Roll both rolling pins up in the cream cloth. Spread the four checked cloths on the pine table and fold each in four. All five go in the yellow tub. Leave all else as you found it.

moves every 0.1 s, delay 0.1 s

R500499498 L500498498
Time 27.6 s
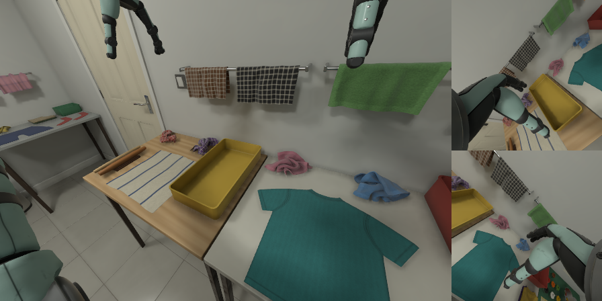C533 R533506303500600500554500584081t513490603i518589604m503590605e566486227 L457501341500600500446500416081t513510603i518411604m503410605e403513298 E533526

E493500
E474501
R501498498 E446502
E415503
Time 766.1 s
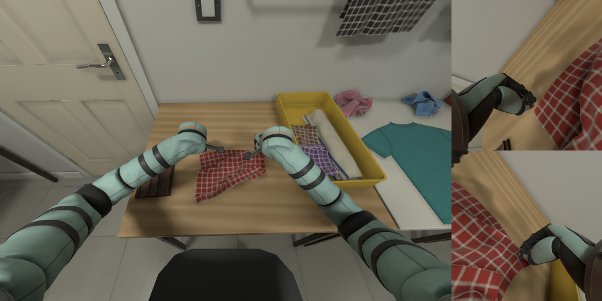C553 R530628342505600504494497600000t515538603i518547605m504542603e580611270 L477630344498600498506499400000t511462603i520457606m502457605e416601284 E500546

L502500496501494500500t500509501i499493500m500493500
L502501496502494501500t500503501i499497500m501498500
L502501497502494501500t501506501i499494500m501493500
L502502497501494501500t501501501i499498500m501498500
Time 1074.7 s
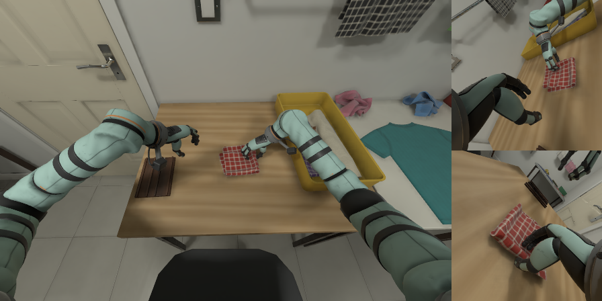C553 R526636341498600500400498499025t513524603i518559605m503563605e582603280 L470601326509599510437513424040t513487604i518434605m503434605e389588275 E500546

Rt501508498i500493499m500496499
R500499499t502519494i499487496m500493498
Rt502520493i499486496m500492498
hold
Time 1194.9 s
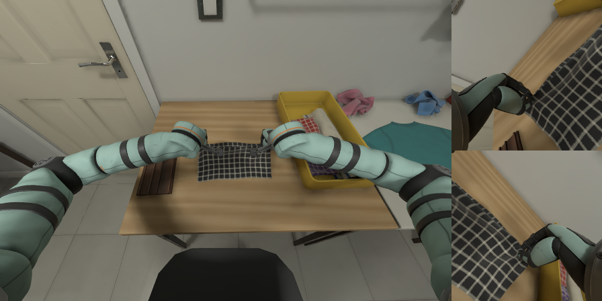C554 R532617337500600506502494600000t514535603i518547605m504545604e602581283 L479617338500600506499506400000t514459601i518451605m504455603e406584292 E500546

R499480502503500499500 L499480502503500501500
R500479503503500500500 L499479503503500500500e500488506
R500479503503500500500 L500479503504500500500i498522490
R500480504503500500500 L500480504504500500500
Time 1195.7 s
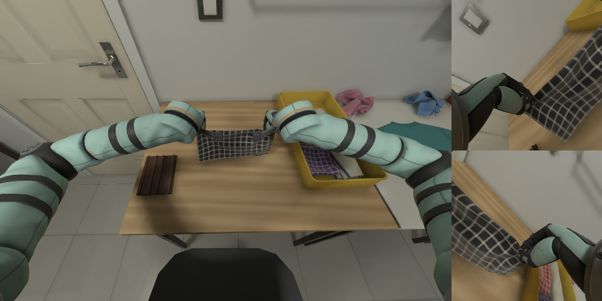C554 R532601342500599516501484599000t514535603i518547605m504545604e602573287 L479601343500599516498516401000t514460601i518451605m503456603e406576295 E500546

R499489505503500500500 L500489505502500500500m501507497
Rm500491496 L499494502502500500500
Rt503529484
hold
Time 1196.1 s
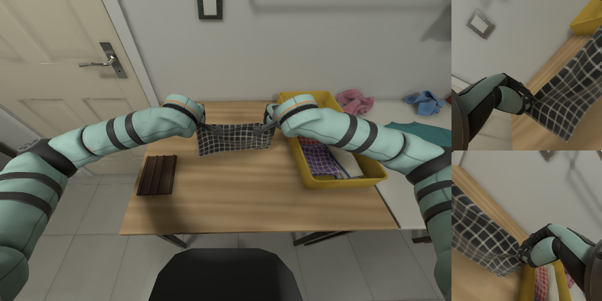C554 R532597344500598519501481598000t514535603i518547605m503545604e602571288 L479598345500598519498519402000t514460602i518451605m503456603e406574296 E500546

Rm502491496 L500498499
Ri497477488
R500498499t503529483m502490495
hold
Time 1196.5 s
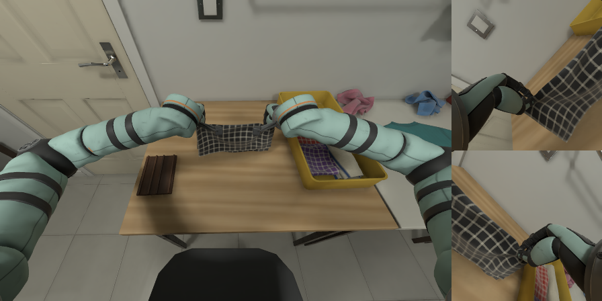C554 R532597344500598519501481598000t514535603i519547606m504545605e602571288 L479598345500598519498519402000t514460602i518451605m503456603e406574296 E500546

hold
hold
hold
hold
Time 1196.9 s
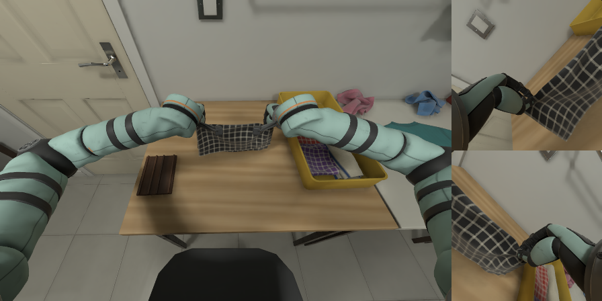C554 R532597344500598519501481598000t515535603i519547606m506545605e602571288 L479598345500598519498519402000t514460602i518451605m503456603e406574296 E500546

hold
hold
hold
hold
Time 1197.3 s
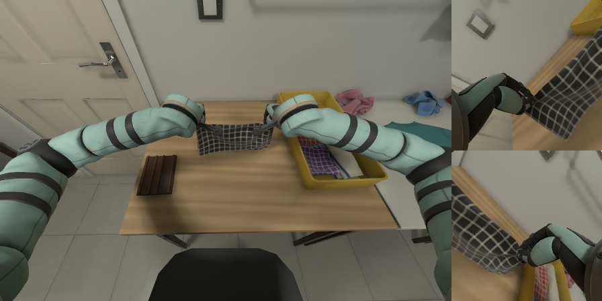C554 R532597344500598519501481598000t515535603i519547606m506545605e602571288 L479598345500598519498519402000t514460602i518451605m503456603e406574296 E500546

hold
hold
hold
R500498505 L500498504
R500497512 L500497511
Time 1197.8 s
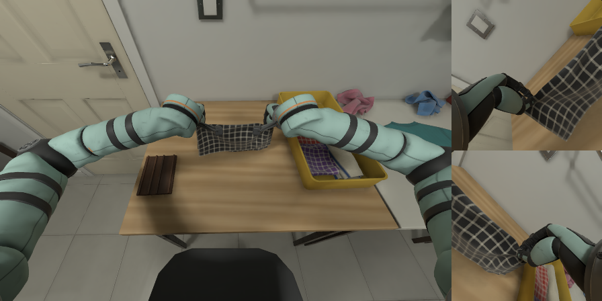C554 R532597344500598519501481598000t515535603i519547606m506545605e602571288 L479598345500598519498519402000t514460602i518451605m503456603e406574296 E500546

R500496517501500500500 L500496518501500500500
R500496521502500500500 L500496521502500500500
R500497522503500500500 L500496522503500500500
R500497521503500500500 L500497521503500500500
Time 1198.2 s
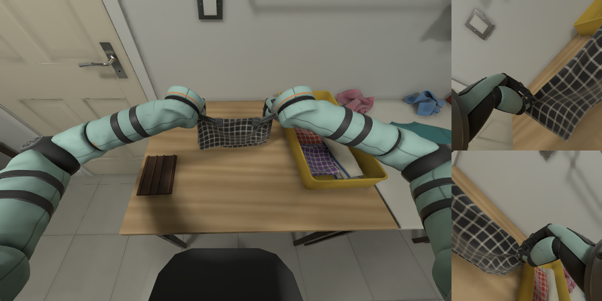C554 R533597351500598520501480598000t515535603i519547606m506545605e600571289 L479597351500598520498520402000t514460602i518451605m503456603e408573298 E500546

R500497520503500500500 L500498520503500500500
R500498520503500500500 L500498520503500499500
R499499520503500500500 L500499520503500499500
R500500520503500500500 L499500520504500500500
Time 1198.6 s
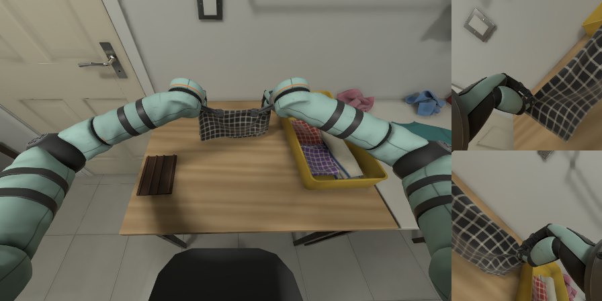C554 R533596362501597524501476597000t515535603i519547606m506545605e596571291 L479597363500597524498524403000t514460602i518451605m503456603e411572299 E500546

R500501519504500500500 L499501519504500500500
R500503516505500500500 L500503516504500500500
R500505511505500500500 L500505511505500500500
R500506506506500501500 L500506506506500500500
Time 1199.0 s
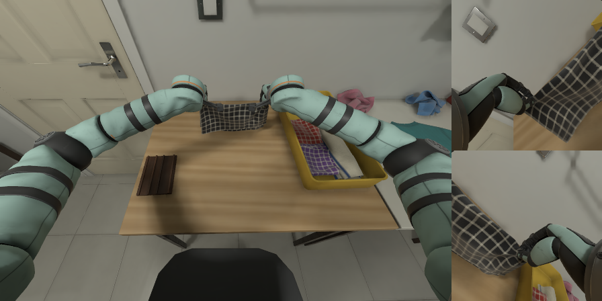C554 R533597370501596528501472596000t515535603i519547606m506545605e593572293 L479597371501596528499528404000t514460602i518451605m503456603e414572300 E500546

R499508502507500501500 L500509501507500500500e499506498
R499511499508500500500 L500511499508500500500
R500512496508500499500 L499511497508500500500
R500511493506500500500 L499510493506500500500i498522489
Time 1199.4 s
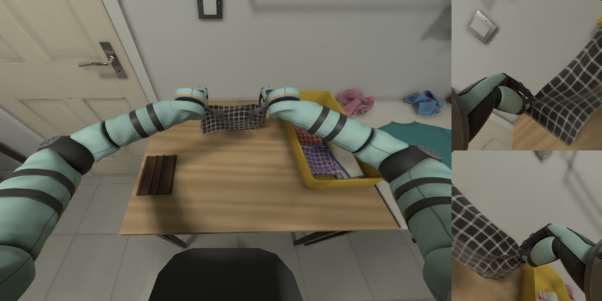C554 R533602373500592538501462592000t515535603i519547606m506545605e593576291 L479602374500592538498538408000t514460602i518451605m503456603e413575298 E500546

R500508489505500500500e504507494 L500509488504500499500
R500506485503500500500 L500507485503500499500
R500504482 L499504483502500500500
R499503481 L500502481
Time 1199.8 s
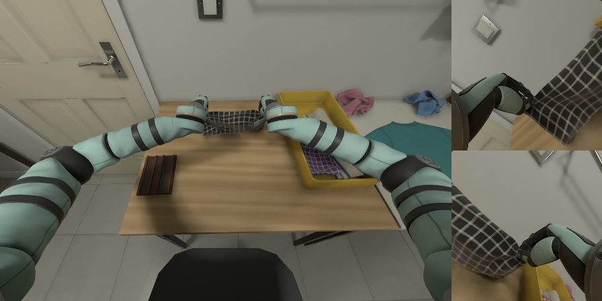C554 R533606369501589545501455589000t515535603i519547606m506545605e596580288 L479607370501589545499545411000t514460602i518451605m503456603e411580295 E500546

R499502481 L500502480
R500501480 L500502480e496505495
R500502480 L500502480e496505495
R500503481 L500503481e497507495
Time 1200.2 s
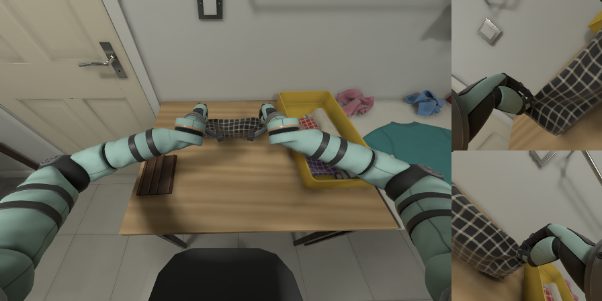C554 R533608361501589545501455589000t515535603i519547606m506545605e598584284 L479608362501589546499546411000t514460602i518451605m503456603e409584292 E500546

R500504481 L499504481e497508494
R499504482 L499504482e498508494
R499504485 L500504486e499506495
R500503489 L500503490e500504497
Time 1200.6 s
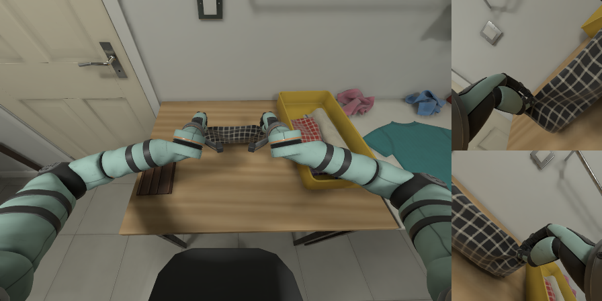C554 R532610353500589545501455589000t515535603i519547606m506545605e600587281 L479610354501589546499546411000t514460602i518451605m503456603e407587290 E500546

R500500494 L500501494
hold
hold
hold
hold
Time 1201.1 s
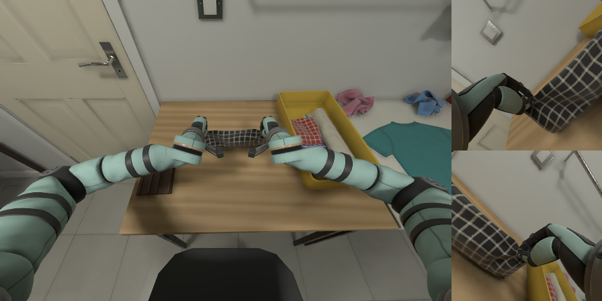C554 R533611350501589545501455589000t515535603i519547606m506545605e601588279 L479612351501589545499545411000t514460602i518451605m503456603e406589289 E500546

R500501496 L499500495
R500503492 L499503492
R499505488 L500505489
R499507487 L500507486
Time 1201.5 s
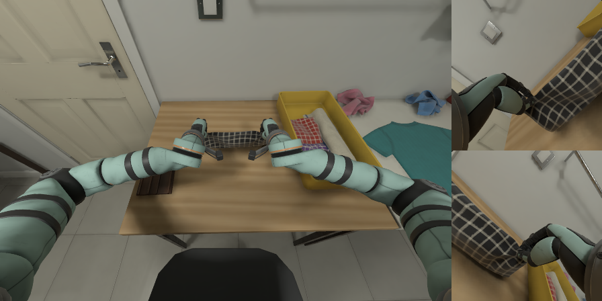C554 R533612348501589545501455589000t515535603i519547606m506545605e601589278 L479613349501589545499545411000t514460602i518451605m503456603e406590288 E500546

R500508487 L500508486
R500509486e503504494 L500509487
R500509487 L500508487
R500508488 L500509487e499505495
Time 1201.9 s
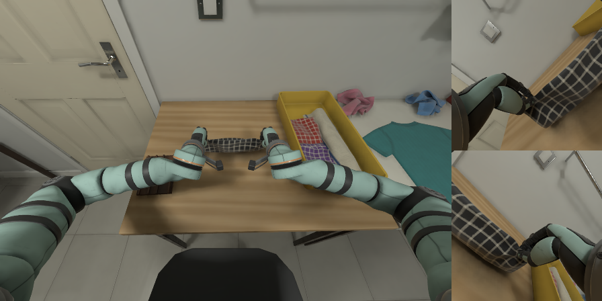C554 R532617343500589545501455589000t515535603i519547606m506545605e602591275 L479617343501589545499545411000t514460602i518451605m503456603e405593285 E500546

R499509488 L500510488e499504496
R499510488 L500510488499500500500
R500510488499500500500 L500510488
R500510488 L500510489499500500500
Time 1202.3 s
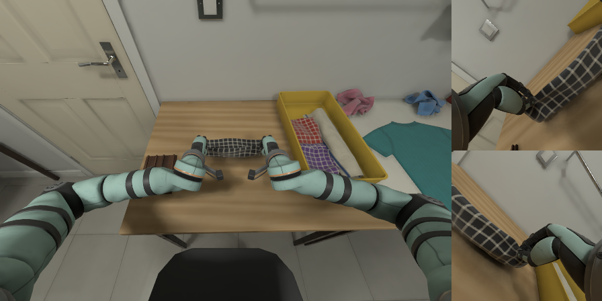C554 R532622338501589545501455589000t515535603i519547606m506545605e602594272 L479622338501589545499545411000t514460602i518451605m503456603e405596282 E500546

R500510488499500500500 L499510489
R499510489 L499510489499500500500
R499510489498500500500 L500510489498500500500
R500510489e501502497 L500510489498500500500
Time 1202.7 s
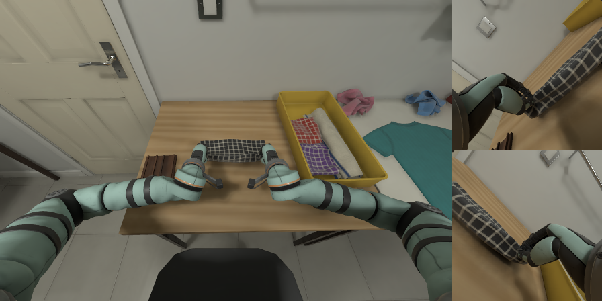C554 R532626333501590544501456590000t515535603i519547606m506545605e603597269 L479626334501590544499544410000t514460602i518451605m503456603e404599279 E500546

R500509491498500500500e501500498 L500508491498500500500
R500505494 L500505494
R500502497499500500500 L500502496
hold
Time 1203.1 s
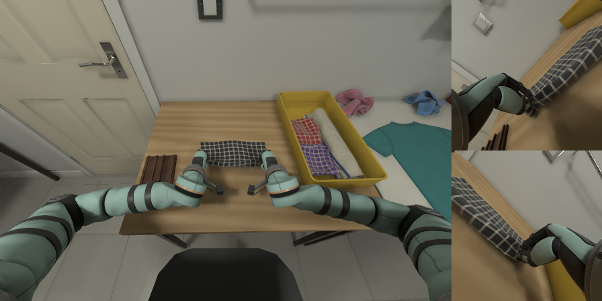C554 R532631330500591541501459591000t515535603i519547606m506545605e603598267 L479631331501591541499541409000t514460602i518451605m503456603e404601277 E500546

hold
R500498499
hold
L500498499499500500500
R499499498498500500500t501522489i498483492m498493496 L500499498498500500500t502483491i498517492m501504498
R498500496496500500500t499507498i499494497m498499499 L501500496497500500500t500498499i499507497m501498500
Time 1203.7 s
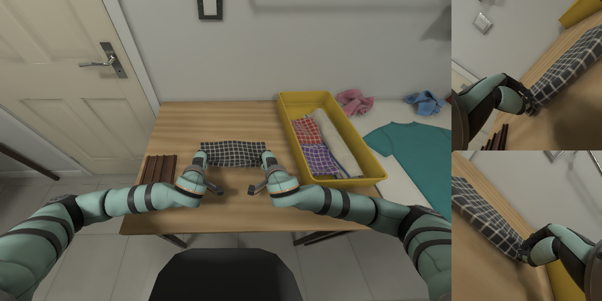C554 R532631330500591541501459591000t515535603i519547606m506545605e603598267 L479631330501592540499540408000t514460602i518451605m503456603e404601277 E500546

R498500495495500500500t499494501i500503499m498506500 L501500495495500500500t499512503i501498500m501493502e502499503
R499499494495500500500t499494501i501502500m499505501 L501499495494500500500i503500500e501498503
R500499494495500500500t499488501i501508500m499510501 L500499495494500500500t499517502i502495500m500490501e501500501
R500499494495500500500t499494501i500504501m500503501 L500500495495500500500t500508501i501498500m500497501e501500500
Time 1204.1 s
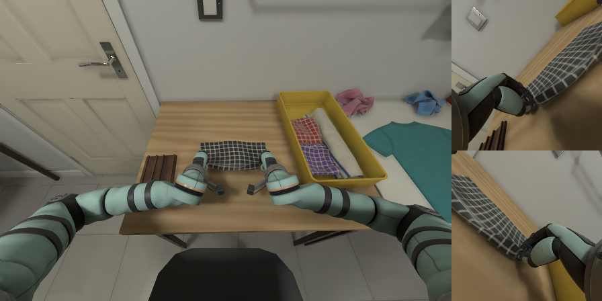C554 R532631328500594534501466594004t513532604i518548605m504549605e603599267 L479632329501594534499534406004t513467604i517450605m504451605e405601277 E500546

R500499495494500500500t500492500i500507500m500507500 L500500495495500500500t500508500i500493500m500494500e501500501
R499499495494500500500t500498500i500502500m500501500 L500499495494500500500t500502500i500497500m500498500
R500499494494500500500t500493500i500507500m500507500 L499499495494500500500t500506500i500493500m500494500
R500499494495500500500t500498500i500502500m500502500 L500499494495500500500t500502500i500498500m500498500
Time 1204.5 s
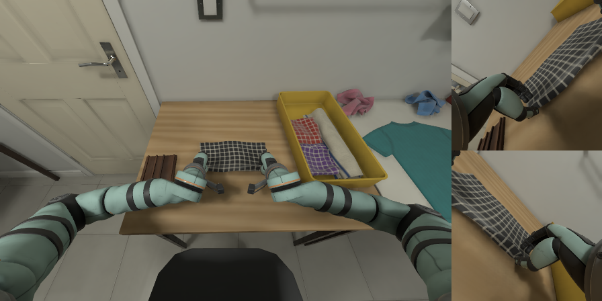C554 R532632326500596527501473596018t512524604i518554605m504555605e602598268 L479632327501596527499527404019t513477604i518446605m504445605e405602277 E500546

R500499495495500500500t500493500i500507500m500507500 L500498494495500500500t500507500i500493500m500493500
R500499494494500500500t500498500i500501500m500501500 L500498495494500500500t500502500i500498500m500498500
R499498494494500500500t500493500i500506500m500506500 L500499495494500500500t500507500i500493500m500493500
R499498495494500500500t500498500i500502500m500501500 L500499495494500501500t500502500i500498500m500498500
